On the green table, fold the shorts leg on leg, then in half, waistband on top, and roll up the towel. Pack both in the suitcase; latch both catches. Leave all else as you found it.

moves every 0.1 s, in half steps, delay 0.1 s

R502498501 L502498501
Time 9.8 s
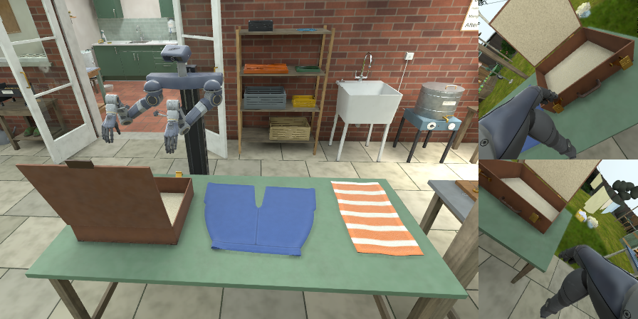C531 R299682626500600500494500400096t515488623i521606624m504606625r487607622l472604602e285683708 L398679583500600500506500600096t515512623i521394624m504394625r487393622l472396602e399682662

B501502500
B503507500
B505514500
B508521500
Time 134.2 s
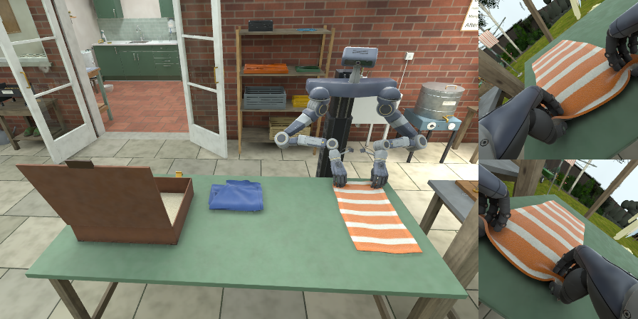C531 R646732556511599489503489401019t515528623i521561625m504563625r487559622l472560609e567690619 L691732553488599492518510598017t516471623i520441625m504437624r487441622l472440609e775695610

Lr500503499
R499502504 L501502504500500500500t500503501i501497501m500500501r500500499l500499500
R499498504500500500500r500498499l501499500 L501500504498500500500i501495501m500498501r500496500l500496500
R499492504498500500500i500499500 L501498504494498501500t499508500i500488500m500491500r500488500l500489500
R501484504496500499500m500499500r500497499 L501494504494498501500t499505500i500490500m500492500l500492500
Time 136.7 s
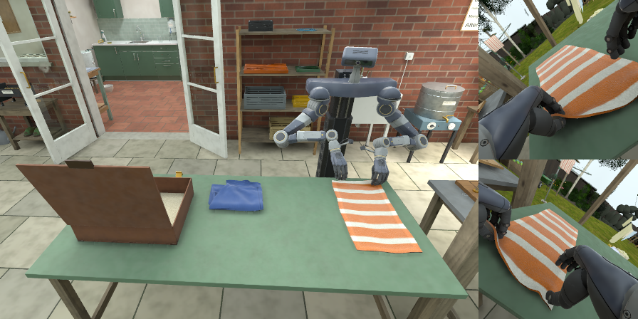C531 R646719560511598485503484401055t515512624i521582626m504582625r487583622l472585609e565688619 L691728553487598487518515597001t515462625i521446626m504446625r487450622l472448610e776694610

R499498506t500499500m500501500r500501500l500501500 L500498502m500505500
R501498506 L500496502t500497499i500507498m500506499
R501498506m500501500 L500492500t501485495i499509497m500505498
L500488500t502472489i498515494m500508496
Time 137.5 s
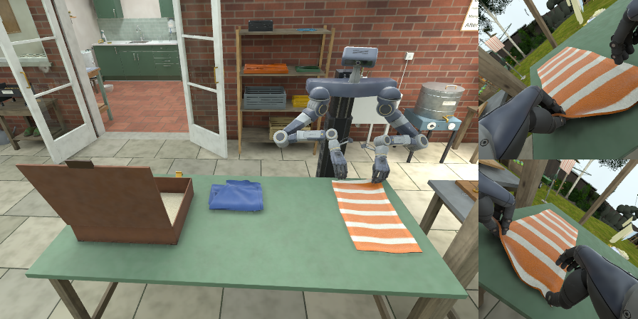C531 R646719562511598485503484401057t515511624i521583626m504583625r487584622l472586609e565688620 L691723552487598487518515597000t516460625i522448626m505449626r487453622l473451610e776694609

R501498504i500501500l500501500 L502478500
L500480500
Rt500499500 L500486500
L500490500
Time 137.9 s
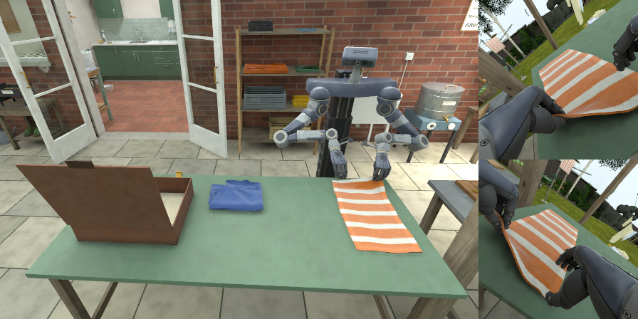C531 R646719562511598485503484401059t515510624i521584626m504584625r487584622l472587609e565689620 L690719551487598487518515597000t516460625i521448626m505449626r487453622l473451610e775694606

L500494500
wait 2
L500498502
hold
L500496500
L500494498
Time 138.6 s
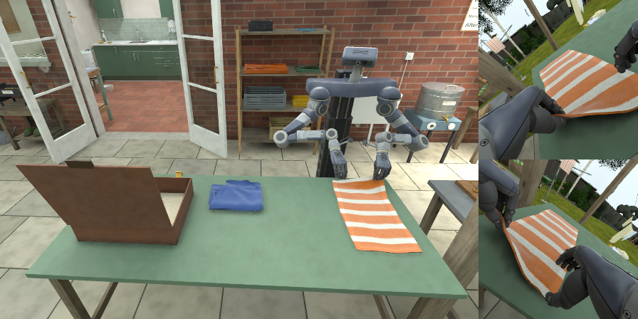C531 R646719562511598485503484401060t515509624i521584626m504584625r487584622l472587609e565689620 L691718551487598487518515597000t516460625i521448626m505449626r487453622l473451610e775693606

L501490496502500500500
L500484492
L499478488502500500500
L497474486502500500500
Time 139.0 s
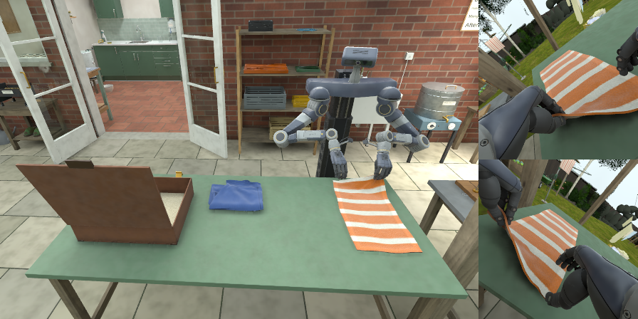C531 R646719562511598485503484401060t515509624i521584626m504584625r487584622l472587609e565689620 L691716550488599488518514597000t516460625i521448626m505449626r487453622l473451610e774693604

R499498504 L498470484504500499500
L498470484
L498470484502500500500
L498470484504500499500e497478468
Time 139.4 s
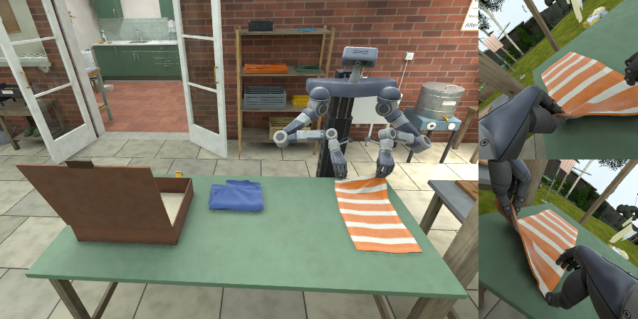C531 R646718563511598485503484401060t515509624i521584626m504584625r487584622l472587609e565688620 L690710546488599491518511598000t516460625i521448626m505449626r487453622l473451610e772690597

L499474486e498478472
L499478488502500500500e497484478
L500482492
L501486494
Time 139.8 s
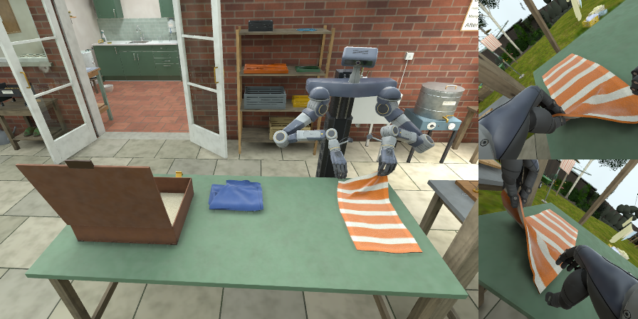C531 R646719563511598485503484401060t515509624i521584626m504584625r487584622l472587609e565689620 L690704542489599493518509598000t516460625i521448626m505449626r487453622l473451610e771686591

L501492498500500500500
hold
hold
hold
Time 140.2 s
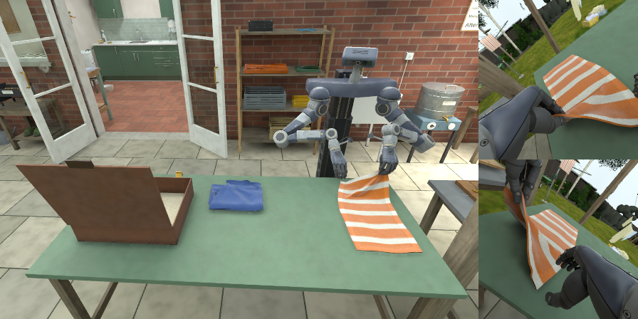C531 R646718563511598485503484401060t515509624i521584626m504584625r487584622l472587609e565689620 L690702541489599493518509598000t516460625i521448626m505449626r487453622l473451610e771685590

hold
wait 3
R504500501498504500500t500501500i500499500l500499500
R510502500496508501500i500501500r500499500l500498500
R516504496496510501500t500505500i500498500m500499500
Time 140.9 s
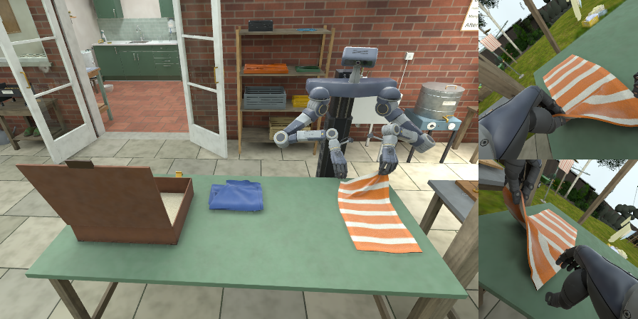C531 R646719562511598484501484401059t515510624i521584626m504584625r487584622l472586609e566689620 L690702541489599493518509598000t516460625i521448626m505449626r487453622l473451610e771685590

R521506495495514503500t500502500i500498500m500498500r500498500l500498500
R526506496493518504500t500506500i500497500
R528508498492518502500t500501500i500498500m500497500r500498500
R528510496492518502500t500504500m500499500l500499500e554530475
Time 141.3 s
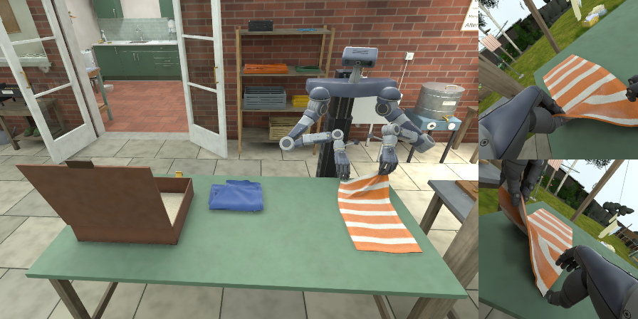C531 R651720561507597479490479403053t515514624i521582626m504582625r487583622l472584609e575696615 L690702541489599493518509598000t516460625i521448626m505449626r487453622l473451610e771685590

R527510494493518504500t500499500i500498500m500498500r500498500l500498500
R523510495495516503500t500504500i500498500
R518512498496512501500t500499500i500500499m500499500r500498500
R512512497496506501500i500499500m500499500
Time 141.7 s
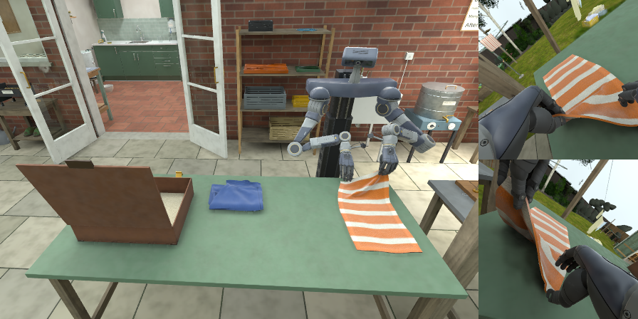C531 R656723559502596474478475406049t515516624i521580626m504580625r487581622l472582609e586703611 L690702541489599493518509598000t516460625i521448626m505449626r487453622l473451610e771685590

R508512498t500499500r500498500l500499500
R504516499m500498500
R504520499500500500500m500499500
R501520498t500505500i500498500m500498500
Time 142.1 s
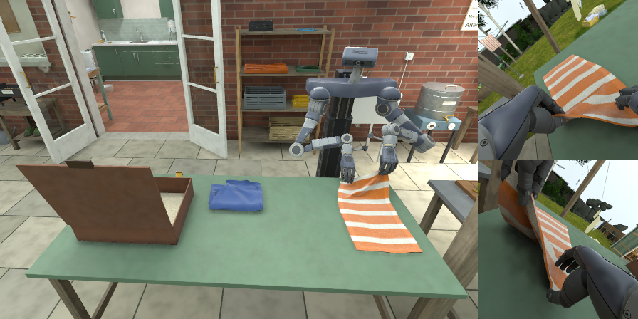C531 R658726558501596472477473406049t515515624i521579626m504579625r487579622l472581609e589704611 L690702541489599493518509598000t516460625i521448626m505449626r487453622l473451610e771685590

R502518500t500501500i500499500m500499500r500499500l500499500
R502514500t500504500i500497500m500498500
R500508500t500499500i500499500m500499500
hold
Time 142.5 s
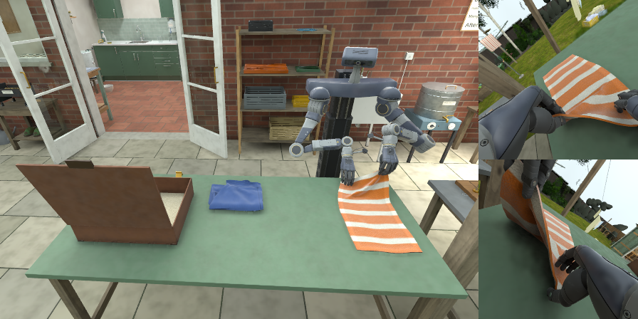C531 R659730558501596472477473406044t515518624i521577626m504577625r487578622l472580609e589705611 L690702541488599493518509598000t516460625i521448626m505449626r487453622l473451610e771685590

hold
R500500502
hold
Ri500499500r500497500l500497500
R500500500t500504500i500497500m500498500r500493500l500493500
R500500498t501510499i500494499m500497499
R500500498t502519496i500490498m500494498l500495500
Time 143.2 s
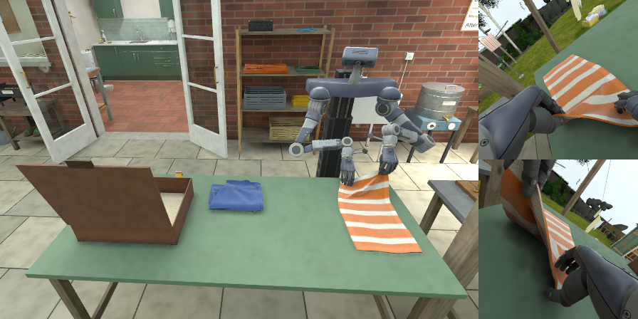C531 R659730558501596473477474406042t515519624i521575626m504576625r487574622l472576609e589705612 L690702541488599493518509598000t516460625i521448626m505449626r487453622l473451610e771685590

R500500498t502520496i500489498m500493499r500497500l500496500
R497500497t501519495i500489498m500492499r500496500l500496500
R497500497t501516495i500490498m500493499r500495500l500496500
R500500498t500510497i500492498m500494499r500494500l500495500
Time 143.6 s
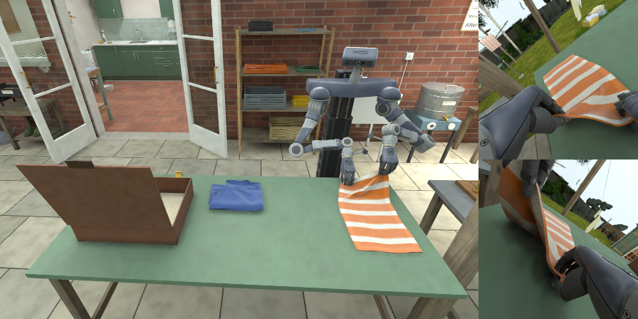C531 R658730557501596473477473406009t517541620i521562623m504568624r487569622l472570609e589705611 L690702541488599493518509598000t516460625i521448626m505449626r487453622l473451610e771685590

R500500498t500503500i500495500m500495500r500494500l501494500
R500500498t500501501i500496500r500495500
R500500498t500502500i500495499m500497500r500496500l500496500
R500500498i500495499m500497500r500496500l500496500
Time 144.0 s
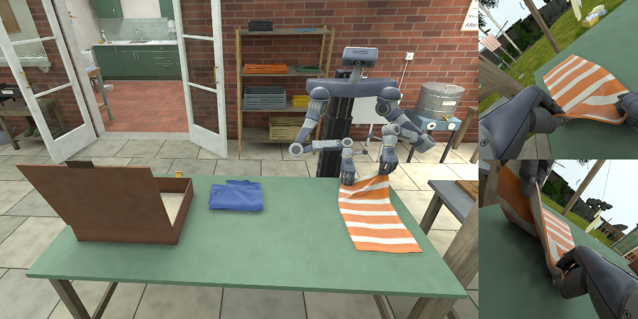C531 R658731556501596473477473406003t517543620i521560624m504562624r487562622l473564609e589705611 L690702541488599493518509598000t516460625i521448626m505449626r487453622l473451610e771685590

R498500499t500503499i499494499l500496500
R498500499t500504499m500498500r500497500
R500500498t500508498i499492498m500497500l500498500
R500500498t501514494i500488496m500496499r500498500l500498500
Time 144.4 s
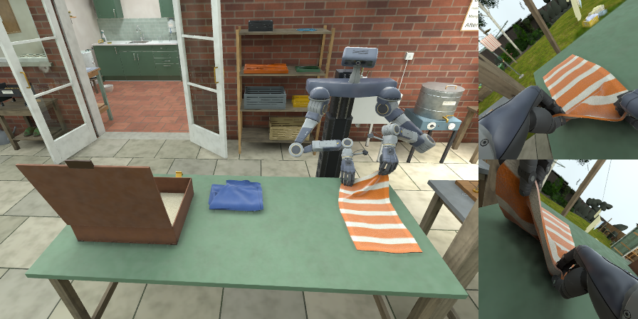C531 R658731555501596473477473406002t516543621i520560625m504559623r487558622l473560609e589704611 L690702541489599493518509598000t516460625i521448626m505449626r487453622l473451610e771685590

R500500498m500496499r500498500l500498500
Rt501511495i500488496r500498500l500498500
Rt500509497i499490497m500498500
Rt501511495i499488496m500497499r500498500l500499500
Rt501514494i499486495m500496499l500499500
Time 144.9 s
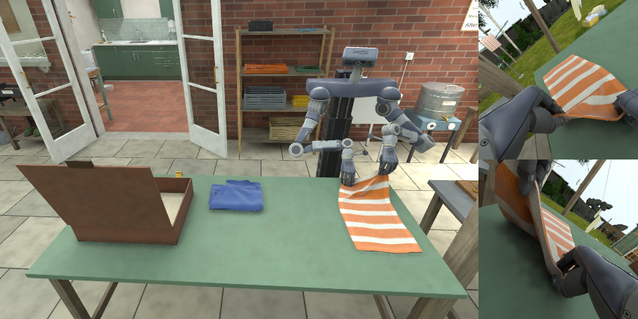C531 R658731554501596472477473406000t516544621i521560625m504557624r487555622l472557609e589704611 L690702541488599493518509598000t516460625i521448626m505449626r487453622l473451610e771685590

Rt502517492i499484494m500495498r500498500l500498500
Rt502519491i499483494
Rt502520490m501495498
Rt502521490i499483493m501495498
Ri499482493m501494498r500499500l500499500
hold
Rt502521490l500499500
Rm500494498r500499500l500499500
R498496500t502522489i497482493 L499500502
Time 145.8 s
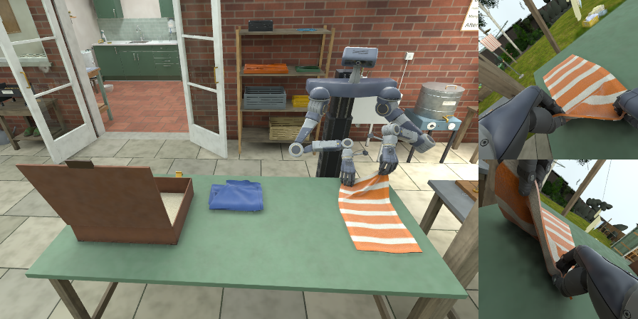C531 R658731554501596472477473406000t516544621i523558626m505555624r487553622l472554609e589704611 L690702541488599493518509598000t516460625i521448626m505449626r487453622l473451610e771685590

R494488499502498500500m500493497 L499500502502500500500
R489478498505494497500r500499500l500499500 L499502502
R485470495507492496500 L500504502
R482468494510490498500e478482493 L499506504502500500500
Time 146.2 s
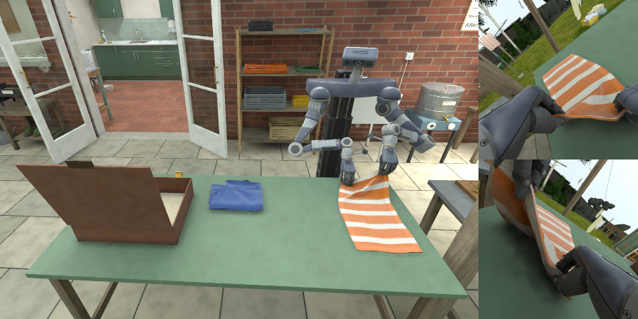C531 R657728554502597475478476405000t515544622i521558626m504555624r487552622l472554609e587703611 L690703542489599494518508598000t516460625i521448626m505449626r487453622l473451610e771685590

R482466494512490497500e475480491 L499506506
R482468494509490496500i499481493 L499508506504500501500
R484472493508490498500 L499510506
R484476493510488498500i499481492 L499510506502500500500
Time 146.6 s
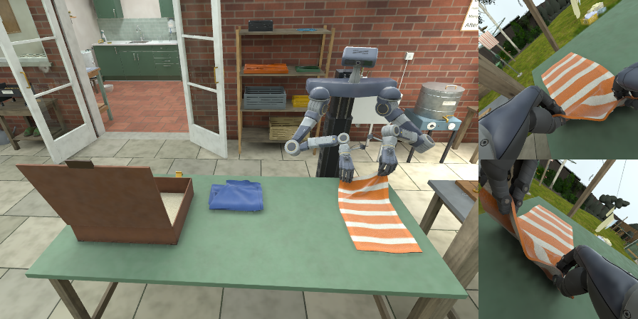C531 R653722552506598482485483403000t515544622i521558626m504554624r487551622l472553609e582700610 L690705542489599497518505598000t516460625i521448626m505449626r487453622l473451610e771686590

R484476493510488498500t503523488m501493497r500499500l500499500 L501510506504500499500
R482478492510488500500 L501512506
R484480493510486500500 L499512506502500500500
R486480493510486498500 L499510506502500500500
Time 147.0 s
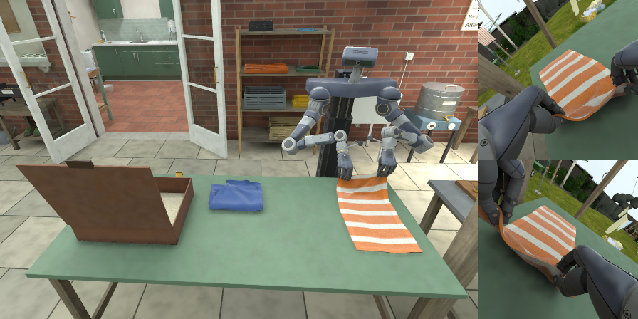C531 R650716551509599491494491401000t515544622i520558626m504554624r487551622l472552609e578696609 L690707543489599499518503598000t516460625i521448626m505449626r487453622l473451610e770687592

R486482493508488498500 L500512508502500500500
R489486496506490499500 L500512508502500500500
R493490497504492499500 L500510508
R496494499 L500510508
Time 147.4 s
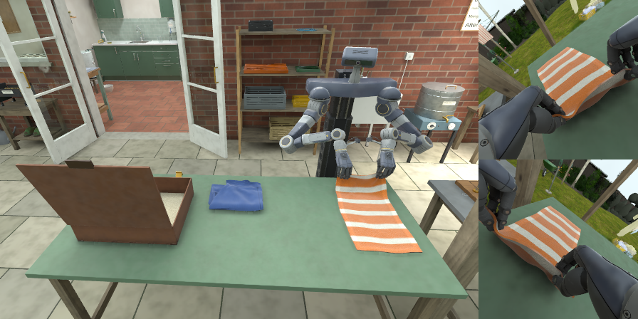C531 R647713549510599498504498400000t515544622i520558626m504554624r487550622l472552609e574693609 L690710545489599501519501598000t516460625i521448626m505449626r487453622l473451610e770688593

R499500502 L500510508
R499504506 L500512510e505500505
R500506508 L501514514e506502507
R501508512e495500505 L501512514e503508512
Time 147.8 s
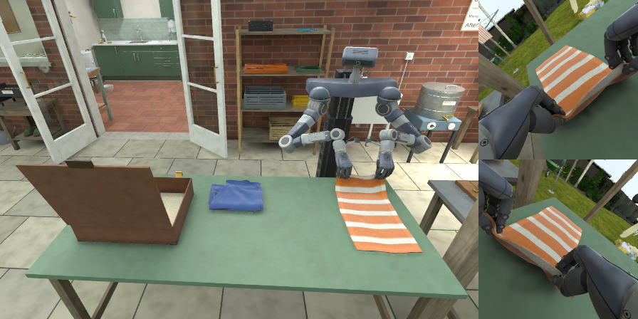C531 R646713549510599499505498400000t515544622i520558626m505554624r487550622l472552609e574692609 L689713546489599501519501598000t516460625i521448626m505449626r487453622l473451610e771689595

R503510514 L500514516
R501512514 L502514516
R500514516 L502516516
R500516516 L500516518
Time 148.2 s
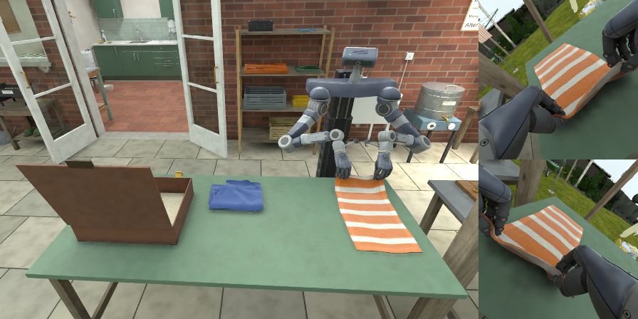C531 R646715552511599499505498400000t515544622i520558626m505554624r487550622l472552609e573693611 L690716549489599501518501598000t516460625i521448626m505449626r487453622l473451610e772691598

R500516518502500500500 L500516518
R502516518 L500514518
R502516518 L502514518
R500516518 L502514518
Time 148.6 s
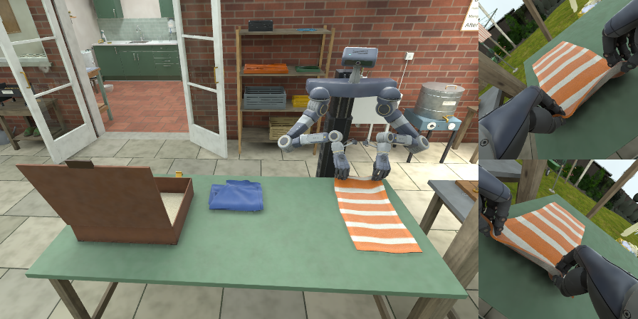C531 R647719555511599500505499400000t515544622i520558626m505554624r487550622l472552609e573695616 L690720553489599501519501598000t516460625i521448626m505449626r487453622l473451610e772694602

R500516518 L500512516
R502514516 L499510515
R501512514 L501510514
R501510512 L503510512
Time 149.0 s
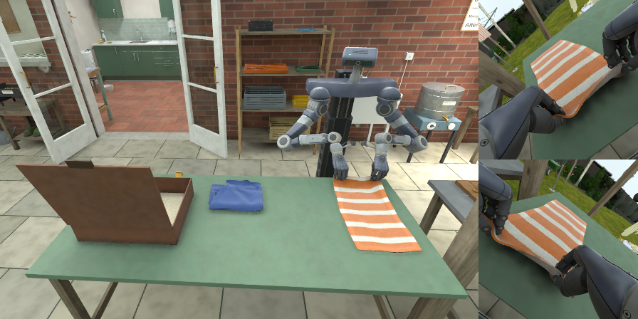C531 R647723559511599499505499400000t515544622i520558626m505554624r487550622l472552609e573697620 L690723556489599501519501598000t516460625i521448626m505449626r487453622l473451610e773695605

R501508512 L500508510
R500506508 L500504508
R499504506 L499502506
R501502504 L501502504
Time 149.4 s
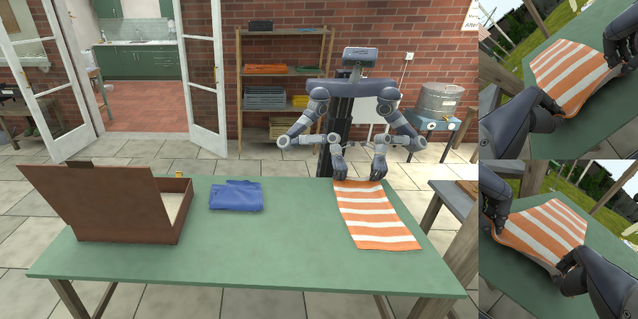C531 R647725561511599499505499400000t515544622i520558626m505554624r487550622l472552609e572697622 L690725558489599501519501598000t516460625i521448626m505449626r487453622l473451610e773695607

hold
hold
R500500500502500500500 L500498500504500499500
R499500496506500501500 L500498498508500498500
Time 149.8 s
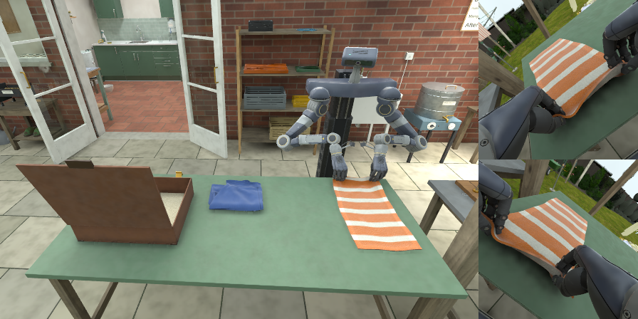C531 R647725561511599500505499400000t515544622i520558626m505554624r487550622l472552609e572697622 L690725558489599501519501598000t516460625i521448626m505449626r487453622l473451610e774695607

R498500492510500500500 L500500492510500500500
R497500488514500499500 L504500489514500499500
R497498486518500500500 L503498487518500498500
R498498484520500499500 L500498484520500497500e489484463
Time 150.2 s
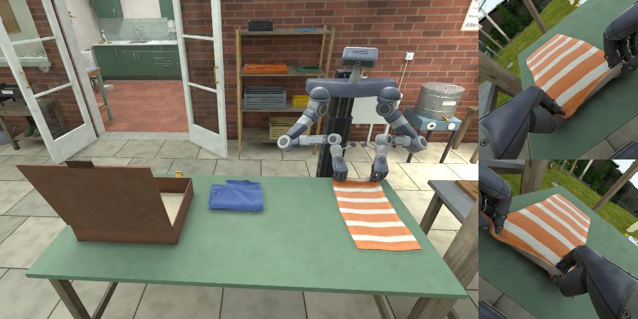C531 R647725560511599507505507400000t515544622i520558626m505554624r487550622l472552609e573697619 L690725557490599509519493598000t516460625i521448626m505449626r487453622l473451610e772695604

R498500484522500499500 L500500484522500499500e489482461
R498500484522500499500 L502500483524500498500
R498498484522500499500 L501500485522500499500m500510495
R499500486520500497500 L501500487520500497500
